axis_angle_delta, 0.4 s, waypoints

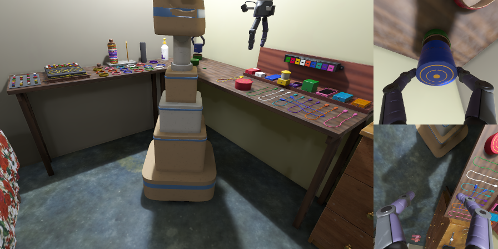R 307 -338 1033, 0 0 -100, 64 77 0, 89, tips 0 -53 146, 0 53 146. L 130 827 870, 15 36 -92, -92 39 0, 76, tips 0 48 146, 0 -44 146. Base. Camera 37 -1197 1142, 0 87 -49, 100 1 3

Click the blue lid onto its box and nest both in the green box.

right position: 0.0 -0.1 0.0; gripper: 8.9; thumb: 0.0 0.0 0.0; index: 0.0 0.1 0.1
left position: -0.2 0.4 -0.3; rotation: 0.74 -0.05 0.67 0.2; gripper: 5.9; thumb: 0.0 -1.6 -0.1; index: 0.0 2.3 -0.3
base: 0.0 0.0 0.1
